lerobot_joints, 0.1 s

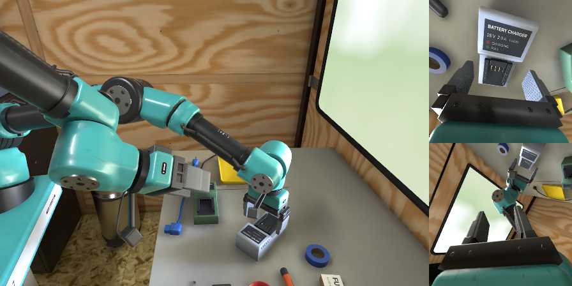R joints -10 14 132 21 -24 101, 556 -226 310, 84 18 -50, -49 65 -58, 50. L joints -25 78 49 -19 65 73, 767 -98 67, -2 0 -100, -60 80 1, 94. Camera 505 -630 611, 19 86 -47, 98 -21 0
{"right_j1.pos": -10.0, "right_j2.pos": 13.6, "right_j3.pos": 132.2, "right_j4.pos": 20.8, "right_j5.pos": -24.3, "right_j6.pos": 100.7, "right_grip.pos": 53, "left_j1.pos": -25.5, "left_j2.pos": 78.2, "left_j3.pos": 48.6, "left_j4.pos": -19.1, "left_j5.pos": 64.6, "left_j6.pos": 72.7, "left_grip.pos": 100}

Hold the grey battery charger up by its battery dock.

{"right_j1.pos": -10.0, "right_j2.pos": 13.6, "right_j3.pos": 132.2, "right_j4.pos": 20.7, "right_j5.pos": -24.3, "right_j6.pos": 100.9, "right_grip.pos": 53, "left_j1.pos": -25.8, "left_j2.pos": 79.4, "left_j3.pos": 47.1, "left_j4.pos": -20.0, "left_j5.pos": 63.9, "left_j6.pos": 71.4, "left_grip.pos": 100}
